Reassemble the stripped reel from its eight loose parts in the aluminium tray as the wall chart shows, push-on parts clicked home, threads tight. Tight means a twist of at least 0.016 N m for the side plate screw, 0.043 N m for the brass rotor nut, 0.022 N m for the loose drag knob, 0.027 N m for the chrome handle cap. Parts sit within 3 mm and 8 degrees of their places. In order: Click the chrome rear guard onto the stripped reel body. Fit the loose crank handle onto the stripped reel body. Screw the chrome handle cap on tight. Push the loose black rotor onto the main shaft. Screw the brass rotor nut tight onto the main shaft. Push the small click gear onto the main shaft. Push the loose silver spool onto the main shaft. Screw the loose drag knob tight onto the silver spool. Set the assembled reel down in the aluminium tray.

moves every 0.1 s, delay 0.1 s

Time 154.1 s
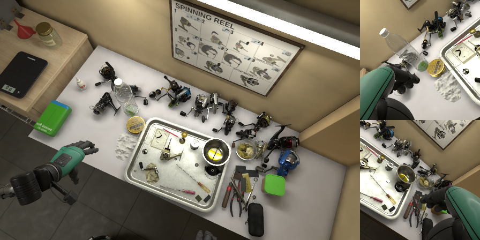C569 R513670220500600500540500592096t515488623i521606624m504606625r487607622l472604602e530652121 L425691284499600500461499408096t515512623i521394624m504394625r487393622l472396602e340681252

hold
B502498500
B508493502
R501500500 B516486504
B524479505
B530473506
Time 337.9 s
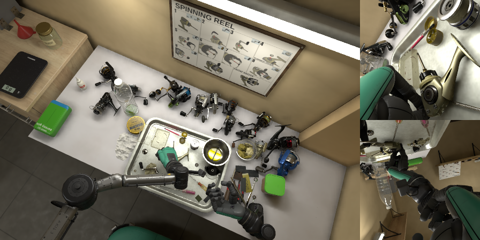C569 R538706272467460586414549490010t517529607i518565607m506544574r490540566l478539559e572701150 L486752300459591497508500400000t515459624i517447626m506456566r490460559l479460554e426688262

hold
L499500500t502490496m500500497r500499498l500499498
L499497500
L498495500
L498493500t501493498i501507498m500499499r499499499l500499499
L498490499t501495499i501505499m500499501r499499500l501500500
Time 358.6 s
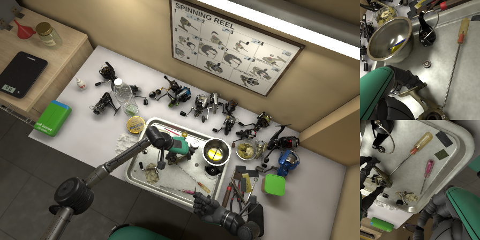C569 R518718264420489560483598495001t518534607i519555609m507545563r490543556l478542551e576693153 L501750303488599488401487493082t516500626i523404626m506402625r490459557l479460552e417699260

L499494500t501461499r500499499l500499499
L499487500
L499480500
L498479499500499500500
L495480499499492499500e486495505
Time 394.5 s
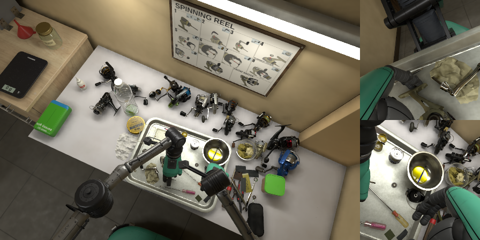C569 R528712271479591465546541579027t515525624i524568625m506568625r490540566l479539560e565685198 L491751291494599513509488599091t515506625i523402626m506398625r490457556l478459551e438686257

Lm501499501
hold
Lm500499501
hold
Lm500499500
hold
hold
hold
Lm500500501
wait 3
Lt500499500
hold
Lm500501500
hold
hold
Le497498503
L499501501
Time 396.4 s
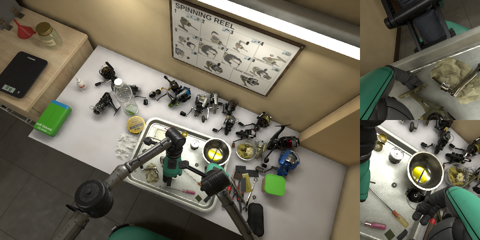C569 R528712271479591465546541579027t515525624i524568625m506568625r490540566l479539560e565685198 L491751290494599512509488599091t515506625i523402626m506399625r490457556l478459551e438686257

hold
L500495501
L500486500e494490505
L500478500
L499476500t500502500i500498500m500497500r500501502l500501502
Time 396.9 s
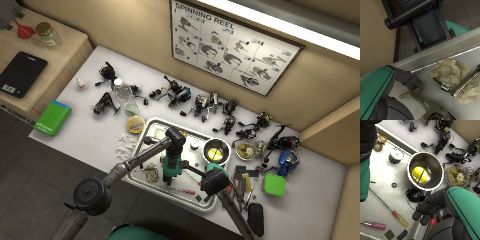C569 R528712271479591465546541579027t515525624i524568625m506568625r490540566l479539560e565685198 L491747291493599513509487599090t515506625i523402626m506399625r490457556l478459551e436682260

L498477500t500503499i500496499m500496500r500503504l500501503
L495477502t500504499i501496499r500502506l501503504
L488478505500496500500i501496499r500501503l501501505
L481480508499489499500r500500502
L474482511498483498500r500500502l500500503
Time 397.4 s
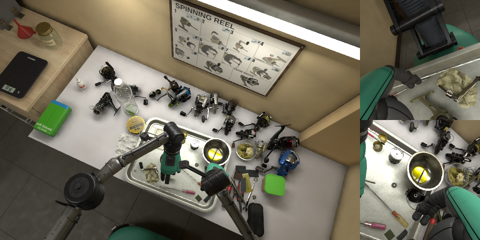C569 R528712271479591465546541579027t515525624i524568625m506568625r490540566l479539560e565685198 L487736292493599514505487599096t515510624i524396625m506396625r490460562l479461556e428679264

L470483514497482497500t500501500
L468483515497482497500r500500502l500500502e459497509
L468483514497482497500r500500502e460496507
R490501503500503500500e497495506 L468483514497481497500r500500502e461497504
R475503508500508499500e490491515 L467484514497481497500r500500502e462498502
